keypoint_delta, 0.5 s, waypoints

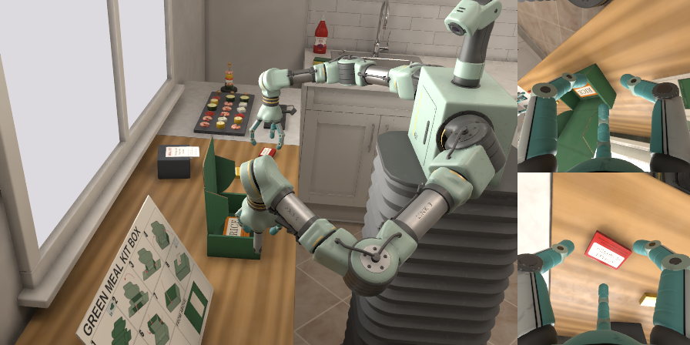R 75 830 1763, 0 100 0, -28 0 -96, 92, tips 0 -54 147, 47 27 147, -47 26 147. L 36 734 1020, 3 91 40, -7 40 -91, 54, tips 0 35 147, 30 -18 147, -30 -17 146. Base. Camera 1765, 2 48 88, 100 -5 0

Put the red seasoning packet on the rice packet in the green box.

R500542498487500459511501544t500524500i480488500m520489500 L500500500499502496500499504t500501500i500500500m500500500
